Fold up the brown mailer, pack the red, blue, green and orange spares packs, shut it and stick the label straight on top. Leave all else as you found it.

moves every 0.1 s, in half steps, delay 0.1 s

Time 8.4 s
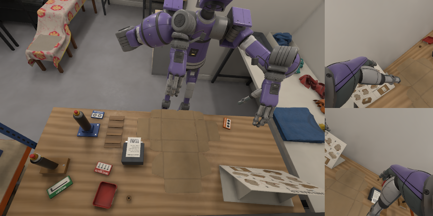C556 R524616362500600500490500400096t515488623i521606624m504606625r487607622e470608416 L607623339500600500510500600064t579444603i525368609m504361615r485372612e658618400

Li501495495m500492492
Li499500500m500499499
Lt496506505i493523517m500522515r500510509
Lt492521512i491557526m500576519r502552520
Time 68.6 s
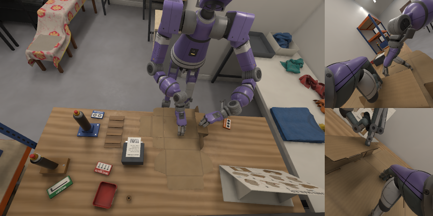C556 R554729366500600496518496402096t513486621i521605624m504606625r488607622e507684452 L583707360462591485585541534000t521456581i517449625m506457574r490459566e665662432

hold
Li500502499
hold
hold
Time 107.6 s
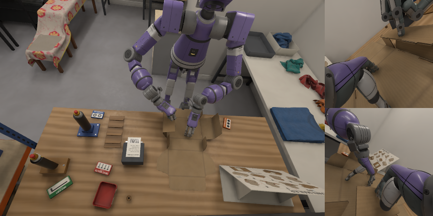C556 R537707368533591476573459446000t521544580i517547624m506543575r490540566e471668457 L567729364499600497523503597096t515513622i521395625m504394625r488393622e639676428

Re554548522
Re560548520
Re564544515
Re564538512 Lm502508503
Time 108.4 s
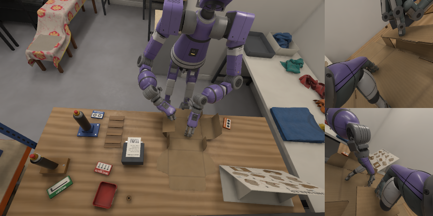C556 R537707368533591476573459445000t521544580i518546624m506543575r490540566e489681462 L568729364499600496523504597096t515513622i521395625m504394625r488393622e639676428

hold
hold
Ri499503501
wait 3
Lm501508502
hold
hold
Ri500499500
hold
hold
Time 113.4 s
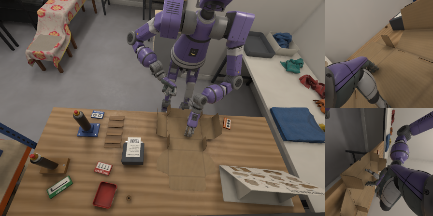C556 R532697399497553415600500497000t521544581i517548625m506543575r490540566e469664500 L567729364499600496523504597096t515513622i521395625m504394625r488393622e639676428

Rt495449536i503545500m498551546r497537552
Rt496453519i504538496m499556533r498563543
Rt498470502i502522495m500538511r499559520
Rt499488498i502510497m500517500r500528502
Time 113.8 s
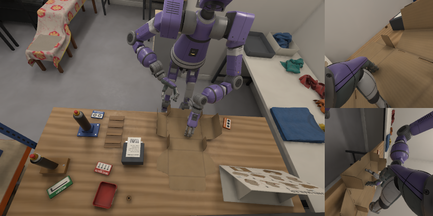C556 R532697399497553415600500497086t516495625i520600626m504593626r488586623e469664500 L567729364499600496523504597096t515513622i521395625m504394625r488393622e639676428

Rm500509499r500511498
Rr500505499
hold
Rt500499500
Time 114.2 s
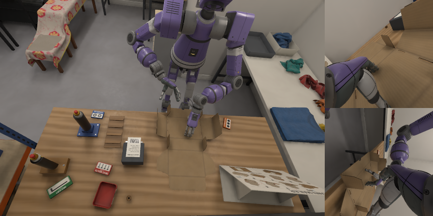C556 R532697399497553415600500497096t515488623i521603625m504606626r488606622e469664500 L567729364499600496523504597096t515513622i521395625m504394625r488393622e639676428

Rm500501500
Lm502507502
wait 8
Lm501507503
Rt500505501i500497500m500496499r500496500
R500506497t500511501i500492500m500491499r500491500
R499508498t500515501i500491500m500488500r500488500
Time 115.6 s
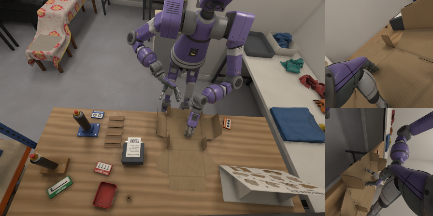C556 R532697399497553415600500497096t515490623i521600626m504604625r488604622e469664500 L567729364499600496523504597096t515513622i521395625m504394625r488393622e639676428

R499510498i500493499m500487501r500488500
R499510498i500491499m500487500r500488500 Lm501507502
R500510497i500489500m500488500r500488500
R500508497t500501498i500488500m500488500r500488500
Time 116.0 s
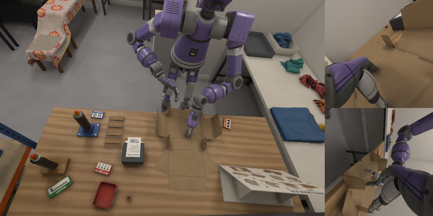C556 R532699399497553415600500497067t515505625i521588625m504587625r488588622e469664500 L567729364499600496523504597096t515513622i521395625m504394625r488393622e639676428

R499508498t500507499i500488500m500488500r500488500
R499508498t500512500i500488500m500488500r500488500
R499510498t500512500i500495500m500495500r500495500
R498510497t500512500i500495500m500496500r500495500
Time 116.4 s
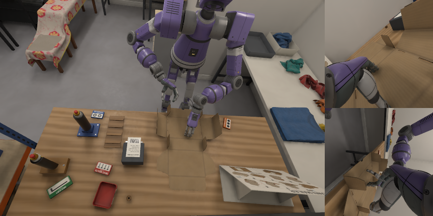C556 R532701400497553415600500497044t515513624i521573626m504572625r488573622e469664500 L567729364499600497523504597096t515513622i521395625m504394625r488393622e639676428

R498508497t500501500i500498500m500499500
R500508497t501510498i500491498m500494499
R502508499t500502500i501499500m500499500
R499510498t500504500
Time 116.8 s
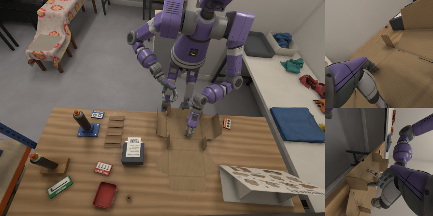C556 R532702400497553415600500497030t516523624i521566625m504568625r488570622e469664500 L567729364499600497523504597096t515513622i521395625m504394625r488393622e639676428

R499510498t500508499i500497500m500498500
R499518496t500499500i500501500m500501500
R500540490t500499501
R499562486
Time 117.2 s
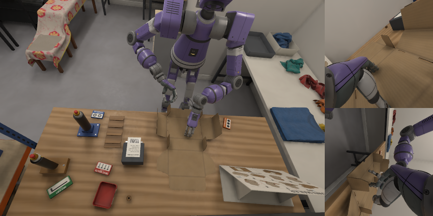C556 R532705400497553415600500497027t515526624i521567625m504568625r488570622e469664499 L567729364499600497523504597096t515513622i521395625m504394625r488393622e639676428

R498570484
R498564484
R499538488
Lm502507502
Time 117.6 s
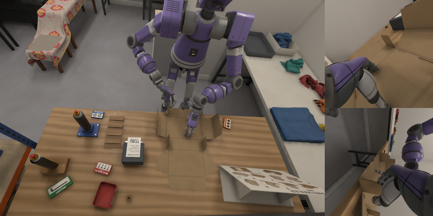C556 R532717397497553415600500497030t515524625i521569625m504570625r488570622e469666495 L567729364499600497523504597096t515513622i521395625m504394625r488393622e639676428

hold
R499500498
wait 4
Rt500503500m500499500r500499500 Lm501507502
Rt500506500i500496500m500495500r500495500
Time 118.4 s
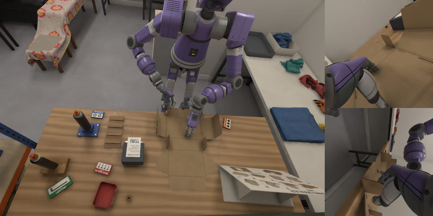C556 R532719397497553415600500497030t515524625i521569625m504570625r488570622e469667494 L568729364499600497523503597096t515513622i521395625m504394625r488393622e639676428

R500502497t500506500
Rt500506500i500496500m500495500r500495500
Rt500505500i500496500m500495500r500495500
Rt500505500i500496500m500495500r500495500 Lm501507503
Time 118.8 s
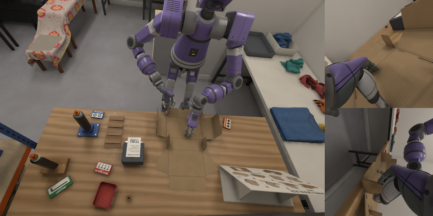C556 R532719397497553415600500497017t515532625i521564625m504563625r488563622e469667494 L567729364499600497523503597096t515513622i521395625m504393625r488393622e639676428

Rt500505500i500495500m500495500r500495500
Rt500505500i500495500m500495500r500495500
Rt499505500i500495500m500495500r500495500
Rt499505500i500495500m500495500r500495500
